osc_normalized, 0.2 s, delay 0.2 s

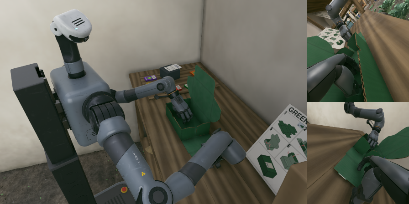R 463 -343 826, 14 10 -98, 24 96 14, 32, tips 17 13 109, 27 80 112, 6 44 75, -13 40 67. L 523 -53 841, 20 -5 -98, 2 100 -4, 39, tips 17 -19 123, 26 -75 125, 6 -74 124, -15 -75 121. Base. Camera -69 -776 1613, 41 71 -57, 84 -53 -6

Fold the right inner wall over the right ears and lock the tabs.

[0.009, 0.028, 0.011, -0.008, 0.005, 0.013, 0.30, 0.000, -0.009, 0.010, 0.000, 0.000, 0.000, 0.000, 0.000, 0.000, 0.000, 0.000, 0.000, 0.000, 0.000, 0.000, 0.000, 0.000, 0.000, 0.48, 0.001, -0.005, 0.007, 0.000, 0.000, 0.000, 0.000, 0.000, 0.000, 0.000, 0.000, 0.000, 0.000, 0.000, -0.002]
